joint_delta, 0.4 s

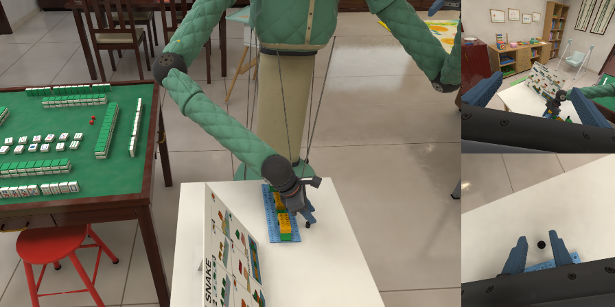R joints 63 25 -88 76 -85 49 -50, 845 48 49, -1 57 -82, 100 0 -1, 36. L joints 18 43 15 134 -106 63 -8, 658 346 602, 78 -61 -15, -63 -77 -11, 110. Torso joints 797. Camera 1581 -134 852, -78 -7 -62, -9 100 0

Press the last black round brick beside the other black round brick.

R494496500491499496495496 L500500500499501500499500
